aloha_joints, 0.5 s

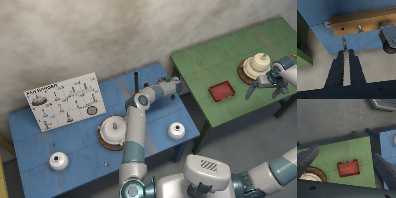R joints -22 131 27 103 126 -80 28, 522 -422 440, 0 0 -100, 0 100 0, 128. L joints 89 -1 -125 59 -124 59 -76, 864 38 102, 66 24 -71, -33 94 1, 12. Torso joints 684. Base. Camera -129 209 1655, 48 -4 -88, -6 -100 2
[1.548, -0.019, -2.184, 1.037, -2.171, 1.034, -1.332, 0.09, -0.391, 2.285, 0.467, 1.804, 2.203, -1.404, 0.487, 1.00, 0.684, 0.000, 0.000, 0.000]

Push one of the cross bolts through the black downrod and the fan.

[1.635, 0.104, -2.114, 1.209, -2.099, 1.027, -1.305, 0.00, -0.389, 2.286, 0.468, 1.806, 2.203, -1.403, 0.489, 1.00, 0.684, 0.000, 0.000, 0.000]
